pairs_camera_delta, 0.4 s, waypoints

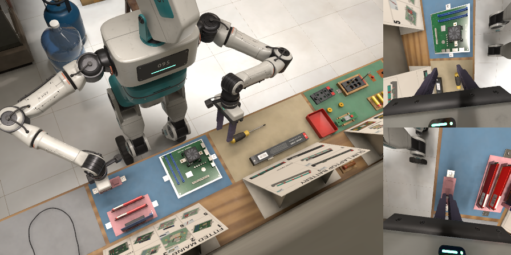R -355 236 1302, -9 42 90, 45 83 -34, 8. L 133 21 1278, -2 66 75, -51 -65 56, 62. Base. Camera 1335, 9 -42 -90

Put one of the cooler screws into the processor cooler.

R: position x=+0 y=+0 z=+0 grip=-7 | L: position x=+118 y=-57 z=+30 rotation rx=+6.4 ry=-14.6 rz=+12.1 grip=-3 | base forward=+0 left=+0 turn_left=+0.0
